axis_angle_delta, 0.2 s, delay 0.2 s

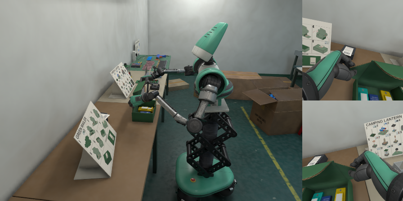R 576 -166 189, 32 69 -64, 92 -38 6, 0, tips 15 38 124, 21 50 125, 4 52 125, -13 52 122, -28 49 110. L 572 165 190, 33 -68 -65, -92 -40 -6, 0, tips 15 -38 124, 21 -50 125, 4 -52 124, -13 -52 123, -28 -49 109. Base. Camera 251 1502 824, 13 -90 -41, -99 -14 0

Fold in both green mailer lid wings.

right position: -2.3 2.1 -0.1; rotation: 0.07 0.01 -1.00 23.3; thumb: 0.3 2.6 -1.2; index: -0.2 -1.7 -0.7; middle: 0.0 -0.8 -0.4; ring: 0.1 -0.5 -0.2; little: 0.0 -0.1 0.0
left position: -2.2 -2.2 -0.3; rotation: -0.07 0.00 1.00 24.0; thumb: 0.3 -2.7 -1.3; index: -0.1 1.6 -0.7; middle: 0.1 0.5 -0.3; ring: 0.1 0.7 -0.3; little: 0.0 0.0 0.0
base: 0.0 0.0 0.0
